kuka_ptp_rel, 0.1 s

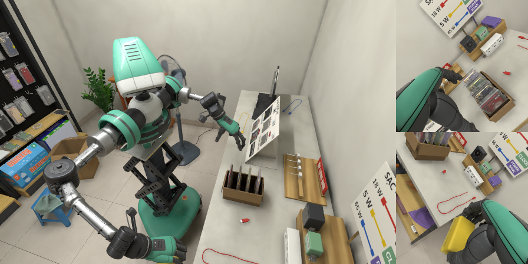R joints -23 100 18 81 130 -60 -56, 467 -490 1057, -1 0 -100, 76 65 -1, 71, tips 15 3 124, 21 89 125, 3 90 125, -12 90 122, -27 85 109. L joints 82 14 -55 99 44 -110 61, 497 -10 1191, 0 0 -100, -100 0 0, 96, tips 15 12 123, 23 -106 124, 6 -106 125, -10 -40 66, -22 -39 60. Torso joints 324. Base. Camera 720 -670 1828, -39 67 -63, 88 47 -5

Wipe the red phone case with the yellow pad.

R: PTP_REL {A1 3.09, A2 -3.01, A3 -0.69, A4 3.14, A5 -3.57, A6 -0.02, A7 1.13}
R: GRIP(56.1)
L: PTP_REL {A1 -0.73, A2 1.09, A3 0.21, A4 1.25, A5 0.28, A6 1.14, A7 1.48}
L: SET_thumb({thumb_x 0.0, thumb_y -2.8, thumb_z 0.5})
L: SET_index({index_x 0.0, index_y 4.5, index_z 0.5})
L: SET_middle({middle_x 0.5, middle_y 3.0, middle_z 0.0})
